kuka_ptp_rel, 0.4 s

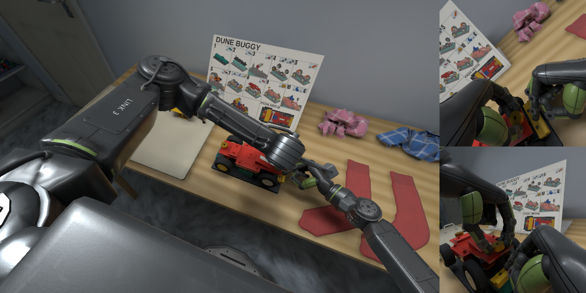R joints 16 41 -44 93 128 -24 -40, 441 -62 64, -5 85 -52, 89 28 37, 0, tips 21 44 80, 18 43 122, 6 43 75, -10 40 66, -22 39 60. L joints 83 12 -107 105 40 -79 100, 442 -35 99, -1 1 -100, -100 9 1, 17, tips 13 -31 124, 23 -63 125, 6 -61 124, -10 -41 58, -21 -40 53. Torso joints 446. Base. Head 22 55. Camera 88 28 625, 53 22 -82, 38 -93 0

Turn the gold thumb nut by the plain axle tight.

R: PTP_REL {A1 -0.24, A2 -0.29, A3 0.24, A4 -0.37, A5 0.10, A6 -0.27, A7 -0.47}
R: SET_index({index_x 0.1, index_y -1.1, index_z 0.1})
L: PTP_REL {A1 1.43, A2 3.36, A3 -1.78, A4 0.97, A5 -0.23, A6 10.97, A7 -11.30}
L: GRIP(21.7)
L: SET_thumb({thumb_x -2.0, thumb_y 13.4, thumb_z 3.2})
L: SET_index({index_x 0.7, index_y -7.4, index_z 1.1})
L: SET_middle({middle_x 0.0, middle_y -5.6, middle_z 0.8})
L: SET_ring({ring_x 0.1, ring_y 0.3, ring_z 1.9})
L: SET_little({little_x -0.1, little_y 0.7, little_z 1.8})
SET_torso({t1 2.2})
